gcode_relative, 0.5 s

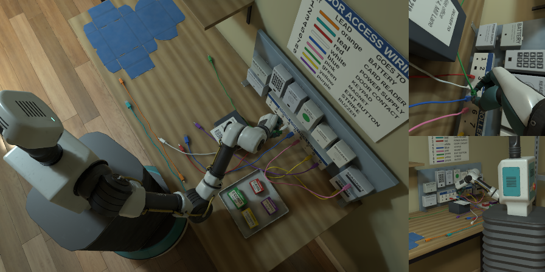R 576 -438 106, 36 -55 -75, 79 60 -7, 0, tips 14 36 124, 16 57 126, 7 45 62, -10 43 56, -22 42 51. Base. Camera 88 -524 1216, 26 25 -93, 61 -79 -5

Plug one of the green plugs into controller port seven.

G91 G1 X-28.5 Y-57.5 Z-0.8 A0.5 B0.5 C23.3 S0.2
